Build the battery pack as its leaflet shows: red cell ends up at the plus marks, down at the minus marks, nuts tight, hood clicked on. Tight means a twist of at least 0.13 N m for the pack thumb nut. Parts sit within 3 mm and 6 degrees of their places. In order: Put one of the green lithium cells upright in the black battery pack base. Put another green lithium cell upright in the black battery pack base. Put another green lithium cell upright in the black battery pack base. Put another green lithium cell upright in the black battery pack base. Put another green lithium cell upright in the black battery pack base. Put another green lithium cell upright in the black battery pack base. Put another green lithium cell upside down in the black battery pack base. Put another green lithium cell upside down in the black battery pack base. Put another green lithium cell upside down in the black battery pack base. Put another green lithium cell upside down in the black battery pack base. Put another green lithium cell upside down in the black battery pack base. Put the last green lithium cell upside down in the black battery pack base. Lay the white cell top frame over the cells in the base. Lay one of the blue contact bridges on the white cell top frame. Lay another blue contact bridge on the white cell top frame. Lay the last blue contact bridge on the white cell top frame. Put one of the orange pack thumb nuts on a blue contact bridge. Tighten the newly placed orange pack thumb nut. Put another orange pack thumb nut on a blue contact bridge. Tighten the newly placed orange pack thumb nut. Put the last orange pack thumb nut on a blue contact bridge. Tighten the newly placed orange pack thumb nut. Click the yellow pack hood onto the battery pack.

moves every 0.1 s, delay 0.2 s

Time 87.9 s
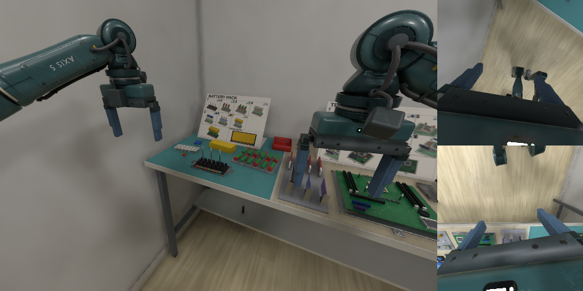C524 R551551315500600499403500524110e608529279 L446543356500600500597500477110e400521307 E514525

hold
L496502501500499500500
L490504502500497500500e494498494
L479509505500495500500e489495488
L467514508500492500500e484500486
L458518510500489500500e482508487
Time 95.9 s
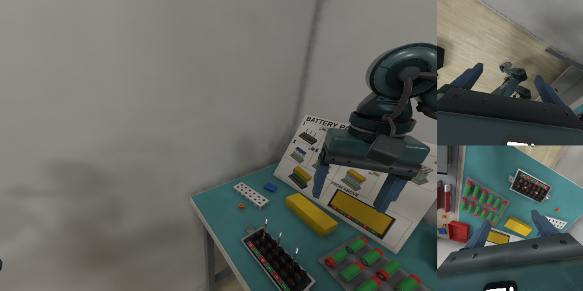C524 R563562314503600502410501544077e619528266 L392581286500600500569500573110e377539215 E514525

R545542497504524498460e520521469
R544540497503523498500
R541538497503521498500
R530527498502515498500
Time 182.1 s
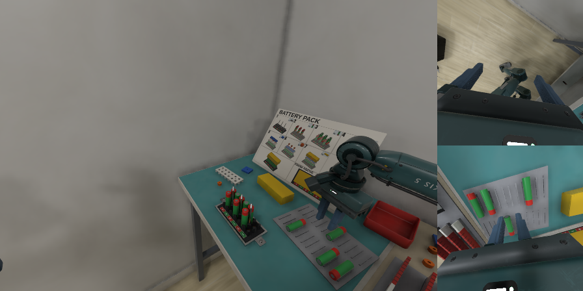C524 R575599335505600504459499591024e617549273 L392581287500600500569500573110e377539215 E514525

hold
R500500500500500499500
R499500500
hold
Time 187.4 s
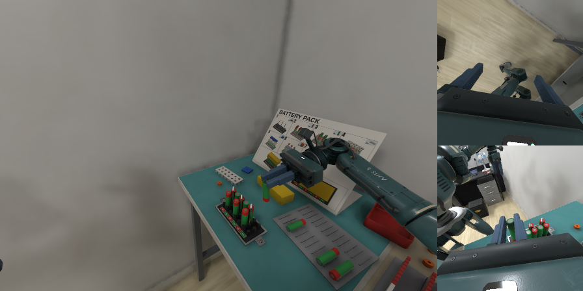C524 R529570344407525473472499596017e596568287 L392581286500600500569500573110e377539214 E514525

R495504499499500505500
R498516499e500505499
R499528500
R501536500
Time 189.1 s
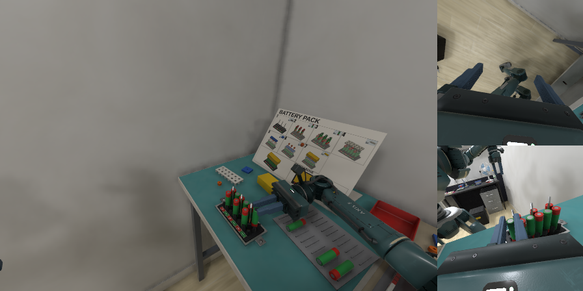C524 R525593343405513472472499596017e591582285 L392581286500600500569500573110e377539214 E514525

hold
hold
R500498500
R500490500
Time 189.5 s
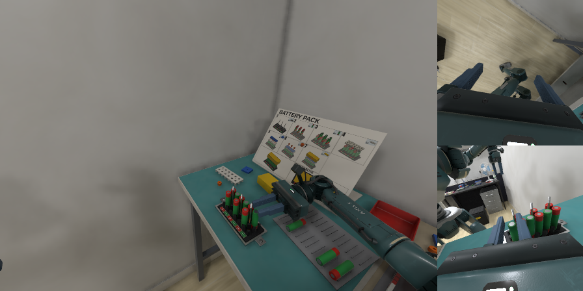C524 R526593343405513472472499596025e591582285 L392581286500600500569500573110e377539215 E514525

R500481500
R501473500501500498503
R503469500502500495500
R508476498504499489497
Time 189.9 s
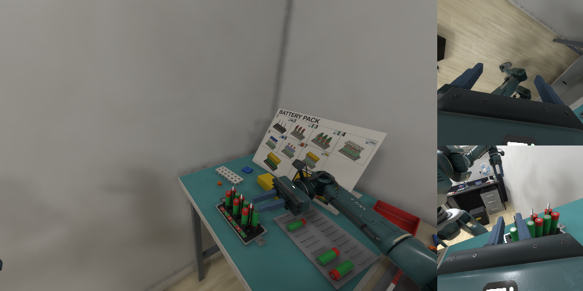C524 R526585343405514472472498596026e593579285 L392581286500600500569500573110e377539214 E514525

R513486497506499483500
R517493497508498477500
R519496497510498474500
R518503497510498472500
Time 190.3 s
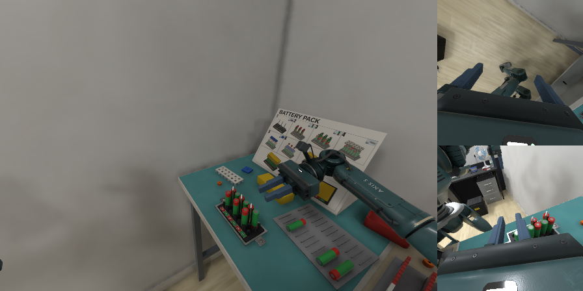C524 R531578342412538473469497595023e599569286 L392581286500600500569500573110e377539214 E514525

R517511497510498472500
R516518499510498472500
R515522500510498472500
R515524500510498472500
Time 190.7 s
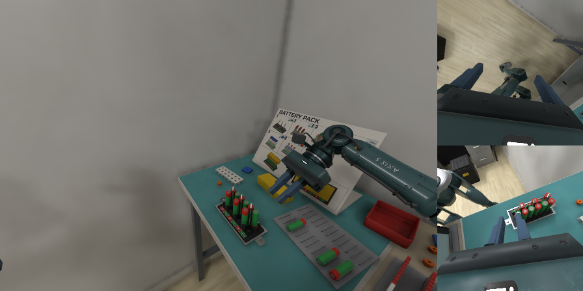C524 R538582341436574479465496594023e603558286 L392581286500600500569500573110e377539215 E514525

R515524500510498472500
R515523500510498472500
R515522500510498472500
R515521500510498473500
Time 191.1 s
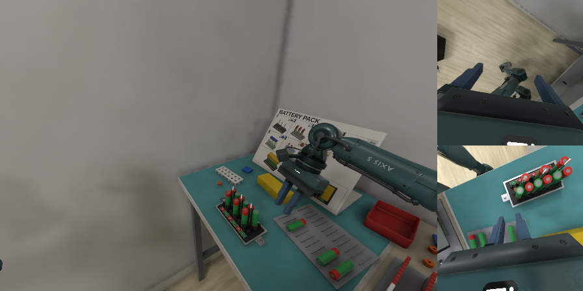C524 R545592341473596491461498592023e603552286 L392581286500600500569500573110e377539215 E514525

R513518501509499476500
R509512501507499483500e494491504
R505507500504499490500
R503503500502500495500
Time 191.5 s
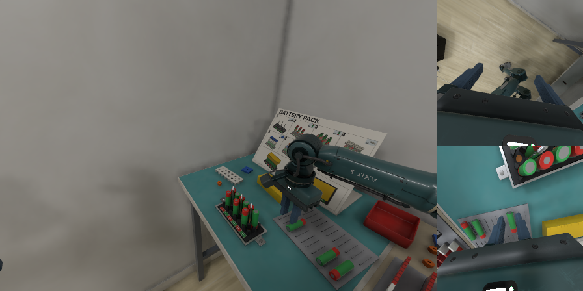C524 R550600341505600503459500591023e601549287 L392581286500600500569500573110e377539215 E514525

hold
hold
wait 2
R500510500499500500500
R500519499
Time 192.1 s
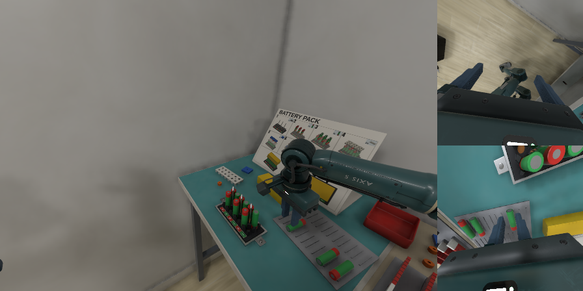C524 R551601341511599505458500591023e600547288 L392581286500600500569500573110e377539214 E514525

R501521499
R501517500
R500514500
R500510500
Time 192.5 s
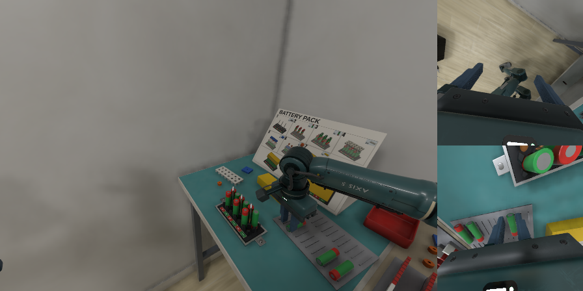C524 R551608341511599505458501591023e600551288 L392581286500600500569500573110e377539214 E514525

R500505500
hold
hold
R500500500500500500485
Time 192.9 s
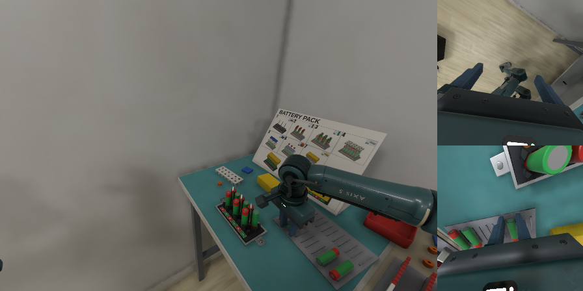C524 R551612341511599505458501591023e600553288 L392581286500600500569500573110e377539214 E514525

hold
hold
hold
hold
hold
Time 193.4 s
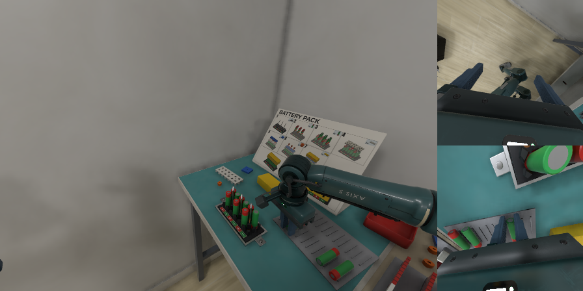C524 R551612341511599505458501591017e600553288 L392581286500600500569500573110e377539214 E514525

R499487500
R499474500500501501500
R498468500501502501500
R496469500502505502500
R491474500504512504500
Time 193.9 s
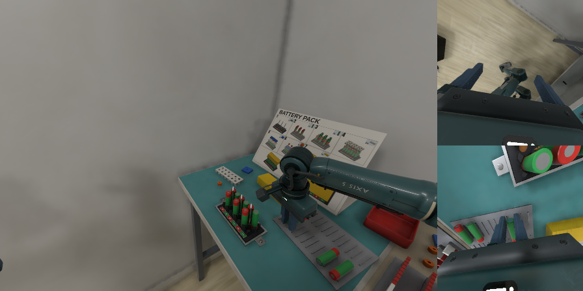C524 R551603341510599505460500592017e600549288 L392581287500600500569500573110e377539215 E514525

R487480499506519507500
R484482499507523509500
R482481500508526510500
R481480500508527510500
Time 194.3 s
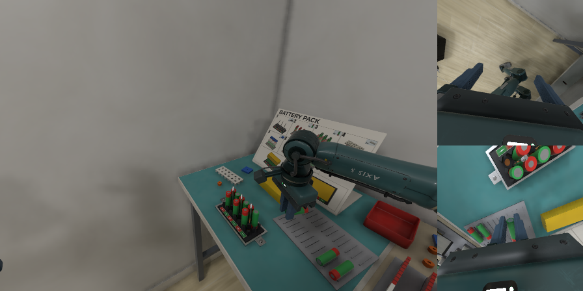C524 R546594341505599510480491598017e601546288 L392581286500600500569500573110e377539214 E514525

R481479500508527511500
R481479500508527511500
R482479500508527510500
R482478500509527510500
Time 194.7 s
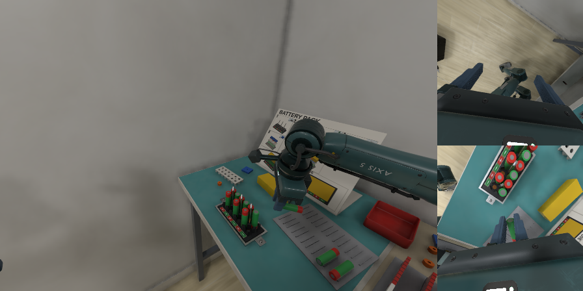C524 R538585341496597522522479595017e602544287 L392581286500600500569500573110e377539214 E514525

R482479500509527510500
R482480499508528511500
R482482500508528511500
R480486500508527510500
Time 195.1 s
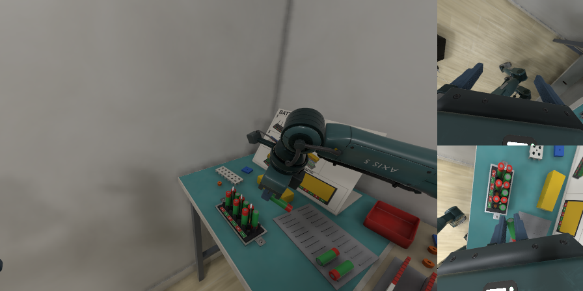C524 R529575341493592538565475572017e599541288 L392581286500600500569500573110e377539214 E514525

R478492499508527510500
R476496498508527510500
R475499498509528510500
R475499498509528511500
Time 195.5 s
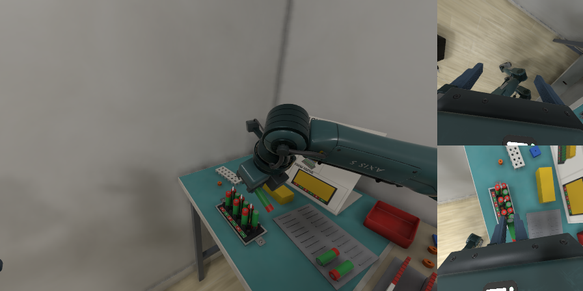C524 R520571340498586551591480537017e592539292 L392581286500600500569500573110e377539214 E514525

R475499498508527511500
R477500497508526510500e466497511
R479500497507524509500e468491508
R485499498505517507500e476488504
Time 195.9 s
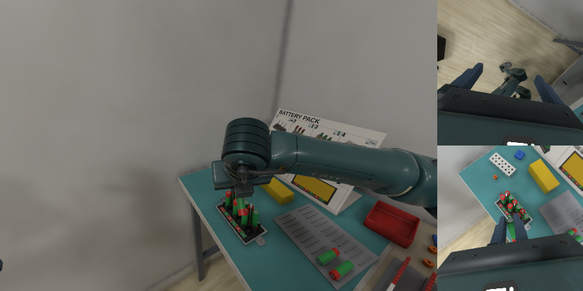C524 R510571339509579560600492495017e578538298 L392581286500600500569500573110e377539214 E514525

R491500499503510504500e486489501
R496500499501505502500
hold
hold
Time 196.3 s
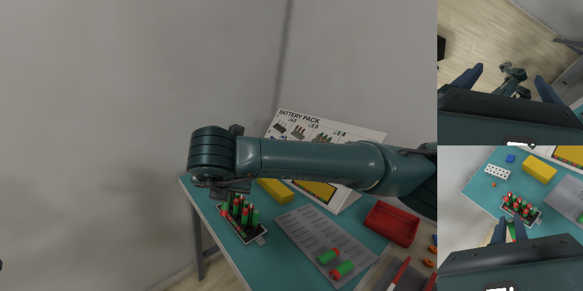C524 R505570339515577562598500478017e572534299 L392581286500600500569500573110e377539215 E514525

hold
hold
R501500503503500500500
R502500507506500499500
R503500512511500497500
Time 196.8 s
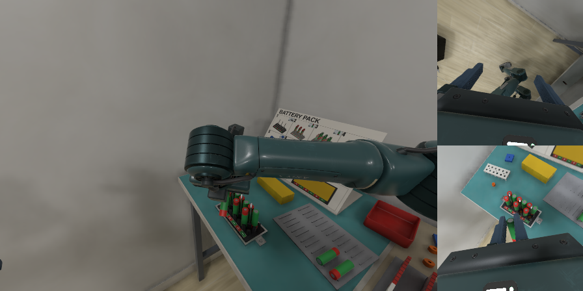C524 R505570339515577562597500477017e572534298 L392581286500600500569500573110e377539215 E514525

R504499517515500496500
R505499519518500496500
R505500519519500496500
R505500519519501495500e494488499
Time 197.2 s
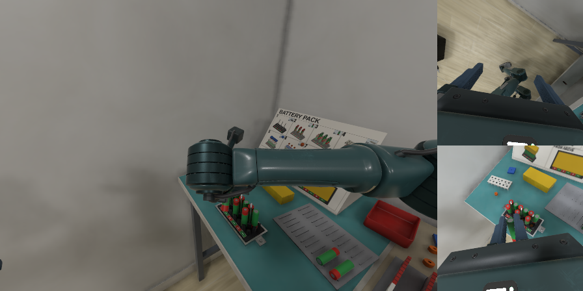C524 R506570344517566573597500477017e572533298 L392581286500600500569500573110e377539215 E514525

R505499519518501495500e491483498
R505498519518500496500e489481497
R505499518518500496500e485482497
R505498516517500496500e482485498
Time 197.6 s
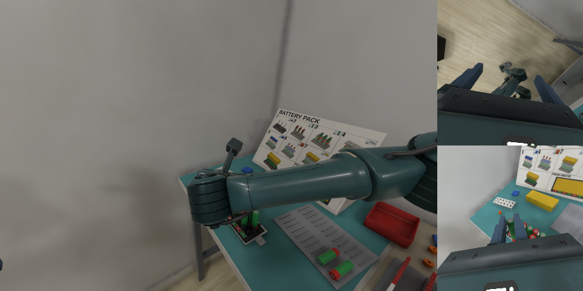C524 R509570353522539590597500476017e568528298 L392581287500600500569500573110e377539215 E514525

R503499513514500496500e482488498
R502500509509500498500e485491498
R501504505505500499500e490498500
R501516501e492508503
